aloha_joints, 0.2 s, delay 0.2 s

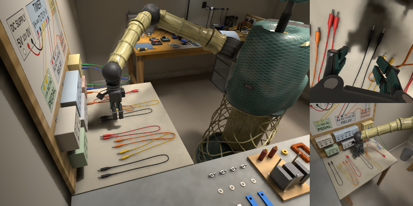R joints 123 48 43 91 -68 -70 54, 806 -399 62, 0 0 -100, -42 -91 0, 78. Torso joints 574. Base. Camera 1171 255 676, -56 -57 -61, -73 69 3
[2.142, 0.841, 0.752, 1.582, -1.189, -1.217, 0.951, 0.70, 0.574, 0.000, 0.000, 0.000]

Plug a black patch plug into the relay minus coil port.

[2.109, 0.831, 0.752, 1.517, -1.177, -1.211, 0.869, 0.35, 0.573, 0.000, 0.000, 0.000]
